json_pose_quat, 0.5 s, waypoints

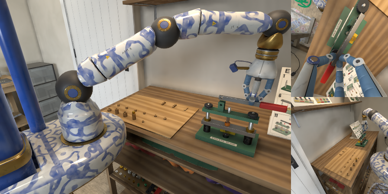R 547 -367 200, 0 9 -100, 98 20 2, 3, tips 0 -18 146, 6 2 146, -5 3 147. Base. Camera -104 -559 464, 59 72 -38, 76 -65 -6
{"arm": {"position": [0.547, -0.367, 0.200], "rotation": [0.028, -0.631, -0.775, -0.033], "gripper": 0.003, "thumb": [0.000, -0.018, 0.146], "index": [0.006, 0.002, 0.146], "middle": [-0.005, 0.003, 0.147]}, "base": [0.000, 0.000, 0.000]}

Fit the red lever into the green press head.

{"arm": {"position": [0.547, -0.366, 0.192], "rotation": [0.028, -0.635, -0.771, -0.033], "gripper": 0.016, "thumb": [0.000, 0.002, 0.136], "index": [-0.018, -0.011, 0.126], "middle": [0.022, -0.012, 0.125]}}
